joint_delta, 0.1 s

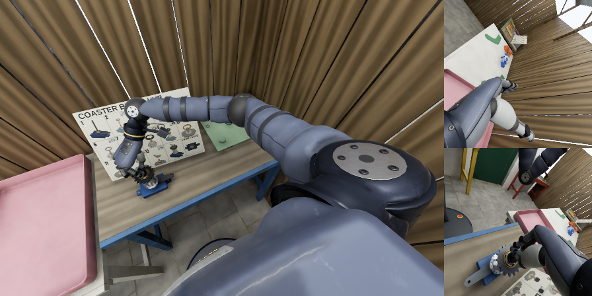R joints 66 18 -76 76 102 -72 -67, 494 29 995, -1 4 -100, -43 90 4, 0, tips 24 49 120, 26 56 127, 2 54 123, -10 42 56, -22 41 51. L joints 28 16 24 143 -5 -95 114, 473 444 1340, 100 1 7, -2 -92 40, 96, tips 15 12 123, 21 -106 124, 4 -106 125, -13 -107 122, -28 -104 102. Torso joints 817. Base. Head -36 55. Camera 105 -43 1519, 47 -34 -81, -59 -80 0

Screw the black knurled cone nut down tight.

R498531477538478569587501t497528481i491473487m503486491r499502499l500500499 L502500495496496502501500 B500500500 E501500
